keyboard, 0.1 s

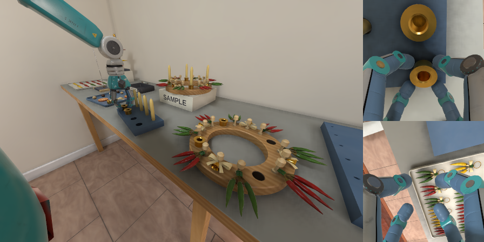R 426 -11 -71, -1 100 -1, 98 1 -18, 40, tips 0 -27 123, 26 0 123, 0 27 123, -27 0 123. L -250 193 493, 0 100 -1, -21 -1 -98, 33, tips 0 23 123, 23 0 123, 0 -23 123, -23 0 123. Base. Head 38 29. Camera 234, 0 48 88, 100 0 0

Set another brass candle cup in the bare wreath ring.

L> f1 x7 thumb 0 -1 0 index -2 0 0 middle 0 1 0 ring 2 0 0
